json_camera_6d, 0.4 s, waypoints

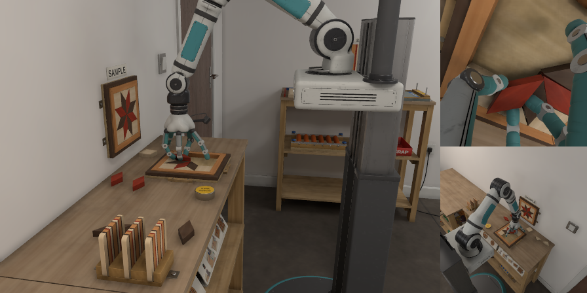R -138 29 1337, 0 96 29, -57 24 -78, 33, tips 0 -25 147, 93 -30 143, 14 19 146, -15 20 147, -98 -32 141. Base. Camera 465, 0 -95 -30
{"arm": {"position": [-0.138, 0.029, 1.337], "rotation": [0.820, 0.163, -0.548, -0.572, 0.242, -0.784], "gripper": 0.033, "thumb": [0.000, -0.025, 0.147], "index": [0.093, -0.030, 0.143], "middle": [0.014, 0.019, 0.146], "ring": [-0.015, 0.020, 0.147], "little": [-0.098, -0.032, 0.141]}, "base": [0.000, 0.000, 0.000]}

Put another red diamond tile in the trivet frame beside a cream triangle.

{"arm": {"position": [-0.139, 0.029, 1.337], "rotation": [0.820, 0.163, -0.548, -0.572, 0.242, -0.784], "gripper": 0.035, "thumb": [0.000, -0.026, 0.147], "index": [0.093, -0.030, 0.144], "middle": [0.015, 0.020, 0.147], "ring": [-0.015, 0.021, 0.147], "little": [-0.099, -0.032, 0.141]}, "base": [0.000, 0.000, 0.000]}
